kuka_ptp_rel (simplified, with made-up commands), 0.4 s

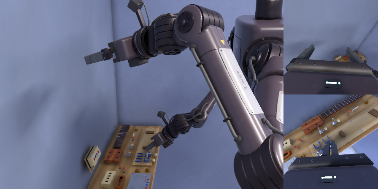R joints 0 59 -56 106 31 -49 -104, 446 -329 900, 69 -27 -67, -46 -88 -11, 5. L joints 24 67 21 139 -67 -4 -69, 472 195 1428, 80 -53 -29, -54 -84 5, 110. Torso joints 898. Base. Camera 260 1003 1592, 15 -94 -31, -99 -15 -3

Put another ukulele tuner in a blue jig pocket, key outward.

R: PTP_REL {A1 3.74, A2 -4.60, A3 -5.30, A4 -2.75, A5 10.46, A6 -3.42, A7 -11.98}
R: GRIP(0.5)
L: PTP_REL {A1 -0.18, A2 -0.15, A3 0.29, A4 0.03, A5 -0.14, A6 0.05, A7 -0.07}
